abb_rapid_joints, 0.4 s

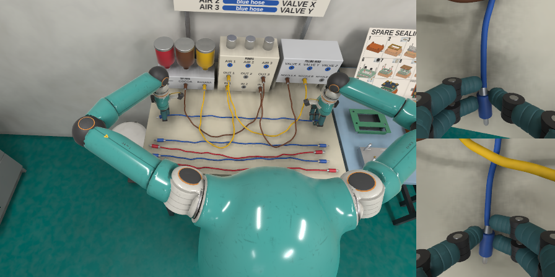R joints 93 79 -68 111 92 -86 55, 477 -275 31, 0 -2 -100, 100 -2 0, 7, tips 0 -11 143, 12 12 145, -12 13 146. L joints 85 88 -63 106 93 -84 48, 483 359 32, 2 2 -100, -99 -15 -2, 7, tips 0 11 143, 12 -12 145, -12 -13 145. Torso joints 414. Base. Camera -169 184 951, 51 -1 -86, 2 -100 2
T_ROB_R: MoveAbsJ [92.9,79.3,-68.0,110.9,92.2,-86.0,54.6], vmax, fine, tool0;
T_ROB_R: g_MoveTo 6.6;
T_ROB_R: Set_thumb [0.0,-11.1,142.8];
T_ROB_R: Set_index [11.5,11.8,144.8];
T_ROB_R: Set_middle [-11.5,13.5,145.5];
T_ROB_L: MoveAbsJ [85.2,88.0,-62.7,106.2,93.2,-84.2,48.5], vmax, fine, tool0;
T_ROB_L: g_MoveTo 6.7;
T_ROB_L: Set_thumb [0.0,11.2,142.7];
T_ROB_L: Set_index [11.5,-11.7,144.6];
T_ROB_L: Set_middle [-11.5,-13.4,145.5];
Set_torso [414.1];
Set_base [0.0,0.0,0.0];

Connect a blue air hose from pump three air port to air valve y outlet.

T_ROB_R: MoveAbsJ [95.8,88.6,-62.7,125.9,100.2,-90.0,62.1], vmax, fine, tool0;
T_ROB_R: g_MoveTo 0.0;
T_ROB_R: Set_thumb [0.0,-0.3,138.2];
T_ROB_R: Set_index [11.5,3.8,142.7];
T_ROB_R: Set_middle [-11.5,2.5,141.7];
T_ROB_L: MoveAbsJ [86.4,100.3,-57.7,120.9,101.2,-86.9,52.9], vmax, fine, tool0;
T_ROB_L: g_MoveTo 0.0;
T_ROB_L: Set_thumb [0.0,-2.3,136.4];
T_ROB_L: Set_index [11.5,0.3,139.6];
T_ROB_L: Set_middle [-11.5,0.4,140.0];
